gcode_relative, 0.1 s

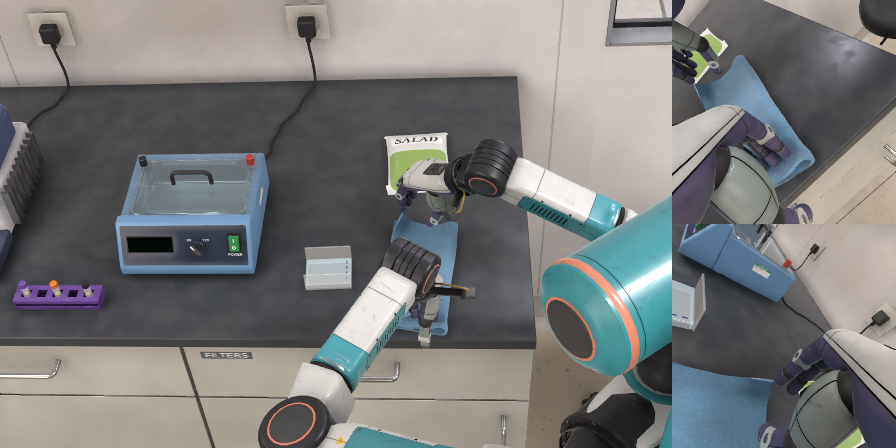R 679 -189 51, 18 3 -98, 97 17 19, 40, tips 15 19 122, 21 75 123, 4 75 123, -13 75 120, -28 77 107. L 497 -37 27, -15 18 -97, -60 76 24, 50, tips 15 -15 122, 21 -80 123, 4 -80 123, -12 -80 120, -28 -83 106. Camera -269 671 1392, 56 -40 -73, -65 -75 -9

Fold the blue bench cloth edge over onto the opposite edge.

T1 G91 G1 X-1.0 Y-0.5 Z12.6 A0.0 B0.0 C0.0 S40.4
T1 M100 (little) 1.1 -0.4 0.1
T2 G91 G1 X0.0 Y0.0 Z0.0 A0.0 B0.0 C0.0 S50.6
